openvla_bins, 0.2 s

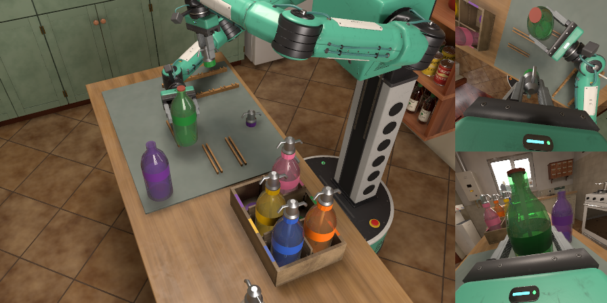R -139 -113 1375, 26 69 -68, -97 20 -17, 78. L -60 -303 1330, 15 80 58, -62 -38 69, 27. Base. Camera 1055, -2 -70 -71

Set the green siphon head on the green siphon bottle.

151 106 156 127 111 110 158 111 123 129 125 126 124 0 128 128 128
